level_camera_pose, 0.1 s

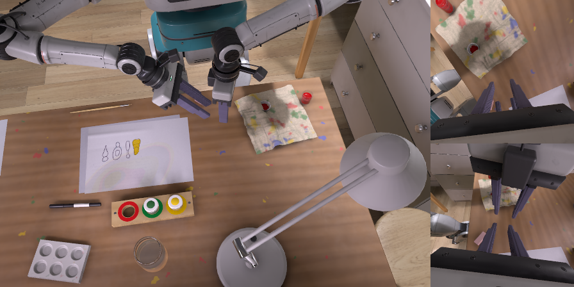R -38 824 566, 67 74 -6, -9 0 -100, 32. L 20 823 556, 0 100 0, -19 0 -98, 45. Base. Camera 1629, -1 88 48, 100 1 0
R491706391567574494491500400032 L505706389500600500481500402045 B500500500

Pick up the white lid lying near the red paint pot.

B500500546
